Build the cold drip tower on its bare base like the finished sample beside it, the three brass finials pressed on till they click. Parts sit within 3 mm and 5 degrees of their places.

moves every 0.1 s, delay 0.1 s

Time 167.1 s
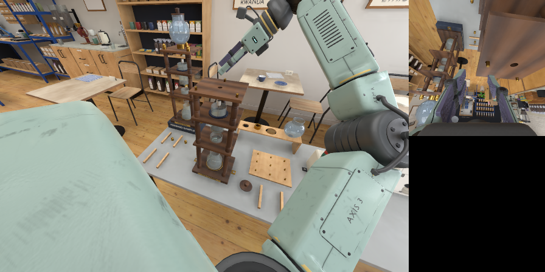C542 R518534385434572519476503403042e570543301 E548542

R498517533497489503500
R498532521499493502500
R499549511e516527501
R502559504
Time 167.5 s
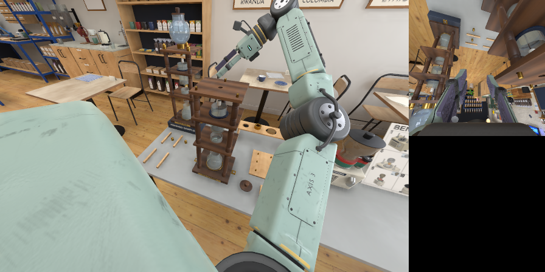C542 R517544394430570509487500401042e559545311 E548542

R502558500
R500558500
R500557500e520534492
R501558500e517532492
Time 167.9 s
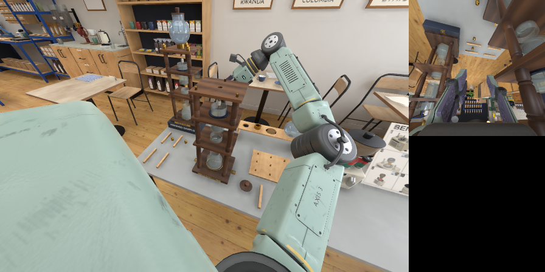C542 R517567395430570510487500401042e571560308 E548542

R501558499e515531492
R500558500
R500557500
R500557500
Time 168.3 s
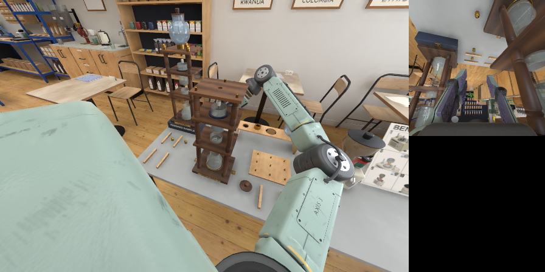C542 R517594395430570510487500401042e578577304 E548542

R501557500e505529494
R500556500
R500557500
R500557500
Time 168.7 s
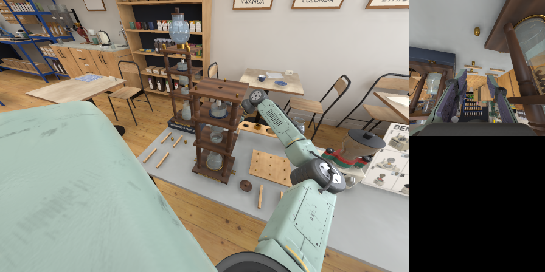C542 R517617395430570509487500401042e579590302 E548542

R501555500e498526497
R501544500
R500531500
R499516500
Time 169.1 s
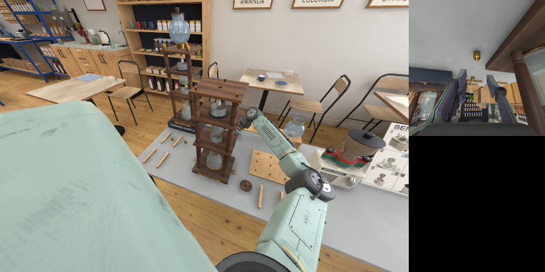C542 R517636395429570509487500401042e578599301 E548542

R500505500
hold
hold
hold
R500510501500500500490
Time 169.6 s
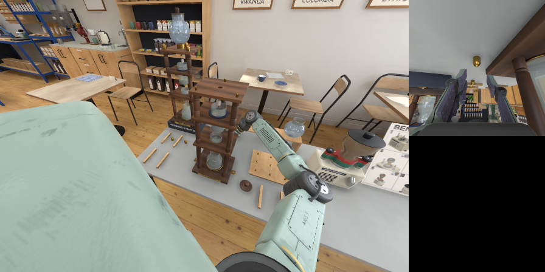C542 R517637395430570510487500401042e578600301 E548542

R500519501
R499521501
R500515500
R500508500
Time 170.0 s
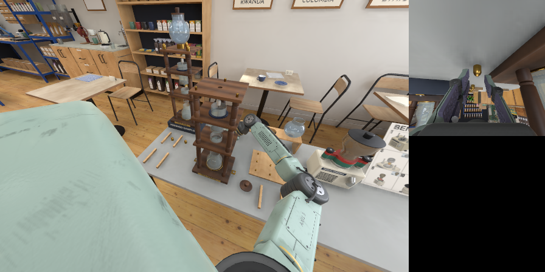C542 R517644395430570509487500401031e577603300 E548542

R501503500500500500468
R500501500
hold
hold
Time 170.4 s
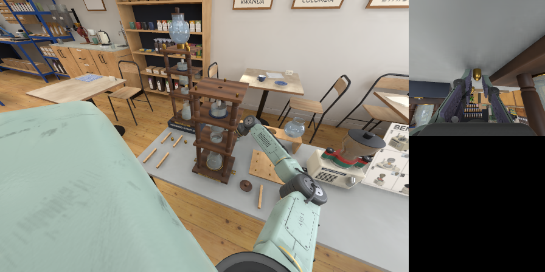C542 R517645395429570509487500401018e576604300 E548542

hold
hold
R500489500
R500477500e504485502
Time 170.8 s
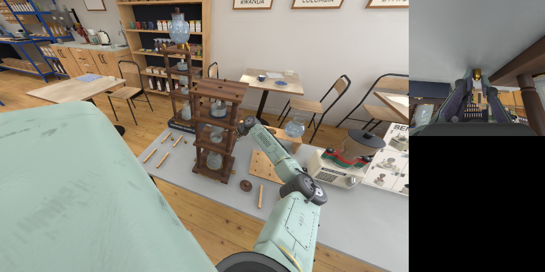C542 R517644395429570509487500401017e576604300 E548542

R500461500
R500452499
R500445498
R500445498e504470504
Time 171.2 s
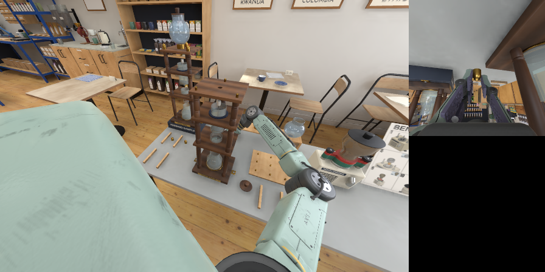C542 R517629395430571510487501401017e578597301 E548542

R500445499
R500445499
R499446499
R500446499
